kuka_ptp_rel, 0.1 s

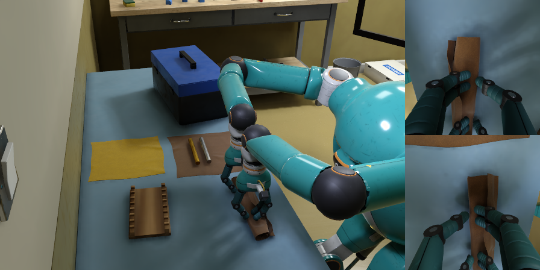R joints 119 52 -77 111 96 -88 -95, 452 -52 31, 0 0 -100, -100 0 0, 9, tips 0 -15 146, 12 11 146, -12 12 146. L joints 128 56 -88 113 -79 79 84, 449 65 31, 0 0 -100, 100 0 0, 8, tips 0 14 145, 12 -11 146, -12 -11 146. Torso joints 337. Base. Camera 736 892 788, -16 -85 -51, -98 19 0

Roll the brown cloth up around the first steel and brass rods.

R: PTP_REL {A1 0.00, A2 0.12, A3 0.13, A4 1.04, A5 0.04, A6 -0.01, A7 0.93}
R: GRIP(10.3)
L: PTP_REL {A1 0.05, A2 0.12, A3 0.08, A4 1.06, A5 -0.09, A6 -0.09, A7 0.95}
L: GRIP(10.0)
